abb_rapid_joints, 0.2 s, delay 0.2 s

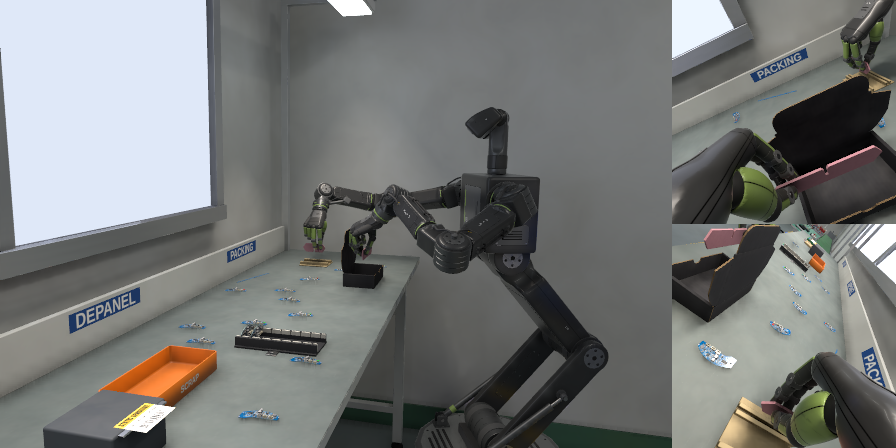R joints 73 38 -55 56 96 -82 -59, 601 -267 78, 0 0 -100, 34 94 0, 0, tips 15 38 124, 23 51 125, 5 52 124, -10 40 61, -21 40 55. L joints 64 38 -55 119 55 -81 58, 470 62 121, -5 -26 -97, -96 27 -3, 0, tips 16 -38 124, 24 -51 126, 6 -52 125, -10 -43 56, -22 -42 51. Torso joints 382. Base. Camera 664 1716 444, -6 -99 -14, -100 6 1
T_ROB_R: MoveAbsJ [72.7,38.4,-54.5,55.6,96.2,-82.2,-58.8], vmax, fine, tool0;
T_ROB_R: g_MoveTo 0.0;
T_ROB_R: Set_thumb [14.9,38.2,123.7];
T_ROB_R: Set_index [23.3,50.9,125.1];
T_ROB_R: Set_middle [5.5,52.3,124.5];
T_ROB_R: Set_ring [-9.9,39.9,60.5];
T_ROB_R: Set_little [-21.1,39.5,55.2];
T_ROB_L: MoveAbsJ [63.9,38.4,-55.5,118.7,55.5,-80.8,57.7], vmax, fine, tool0;
T_ROB_L: g_MoveTo 0.0;
T_ROB_L: Set_thumb [15.6,-38.2,124.1];
T_ROB_L: Set_index [23.9,-50.9,125.6];
T_ROB_L: Set_middle [6.4,-52.1,124.9];
T_ROB_L: Set_ring [-10.4,-42.8,55.7];
T_ROB_L: Set_little [-21.9,-41.6,51.1];
Set_torso [381.8];
Set_base [0.0,0.0,0.0];

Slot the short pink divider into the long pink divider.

T_ROB_R: MoveAbsJ [72.5,39.2,-54.4,57.8,96.2,-82.3,-57.3], vmax, fine, tool0;
T_ROB_R: Set_thumb [16.3,49.9,119.6];
T_ROB_R: Set_index [21.7,44.8,122.6];
T_ROB_R: Set_middle [6.0,47.4,122.4];
T_ROB_R: Set_ring [-9.9,40.5,57.8];
T_ROB_R: Set_little [-21.2,40.5,52.9];
T_ROB_L: MoveAbsJ [64.0,38.2,-55.5,118.7,55.3,-80.9,57.9], vmax, fine, tool0;
T_ROB_L: g_MoveTo 0.4;
T_ROB_L: Set_thumb [18.3,-51.2,119.8];
T_ROB_L: Set_index [22.5,-44.0,123.3];
T_ROB_L: Set_middle [6.0,-46.2,121.5];
T_ROB_L: Set_ring [-10.6,-43.2,55.6];
T_ROB_L: Set_little [-21.5,-41.5,51.0];
Set_base [0.0,0.1,0.0];
